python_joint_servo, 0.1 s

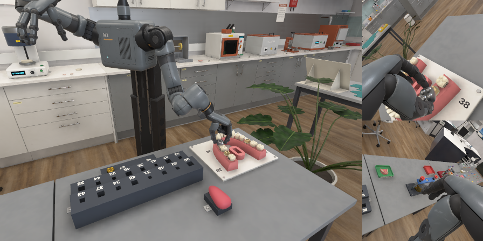R joints 106 40 -63 85 -105 94 -114, 535 67 512, 0 0 -100, 100 0 0, 96, tips 17 -13 122, 29 106 123, 6 107 125, -18 107 121. L joints -5 14 32 103 -25 -105 83, 283 614 126, -1 3 -100, 54 -84 -2, 13, tips 17 -26 123, 25 -66 125, 6 -45 64, -14 -43 56. Torso joints 802. Base. Camera 1012 770 571, -82 -37 -44, -42 91 1
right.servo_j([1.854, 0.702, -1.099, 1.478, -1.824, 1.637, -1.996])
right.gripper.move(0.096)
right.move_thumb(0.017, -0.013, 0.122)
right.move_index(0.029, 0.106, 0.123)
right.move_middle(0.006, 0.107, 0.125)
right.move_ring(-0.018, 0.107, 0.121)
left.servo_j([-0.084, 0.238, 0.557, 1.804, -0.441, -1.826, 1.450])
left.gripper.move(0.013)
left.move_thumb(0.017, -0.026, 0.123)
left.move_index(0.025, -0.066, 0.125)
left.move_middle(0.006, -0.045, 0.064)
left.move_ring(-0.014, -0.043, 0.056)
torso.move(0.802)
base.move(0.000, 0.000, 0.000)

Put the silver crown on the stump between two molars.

left.servo_j([-0.024, 0.256, 0.604, 1.718, -0.474, -1.885, 1.533])
left.gripper.move(0.000)
left.move_thumb(0.019, -0.035, 0.121)
left.move_index(0.024, -0.057, 0.123)
left.move_ring(-0.013, -0.043, 0.056)
